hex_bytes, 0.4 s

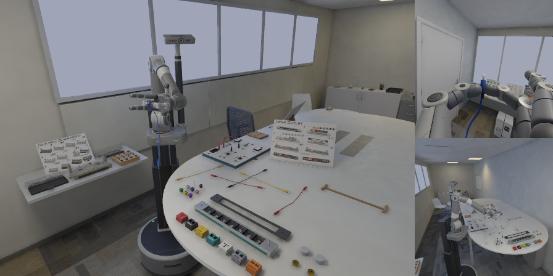R -280 257 1166, -37 -16 -92, -92 -8 39, 4, tips 0 -16 159, 30 95 176, 0 11 161, -30 95 176. Base. Camera 798, -1 35 94, 100 2 0

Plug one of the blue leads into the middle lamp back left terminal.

800800800800800800FFF8008008008008008008008008008008008004897C89A0
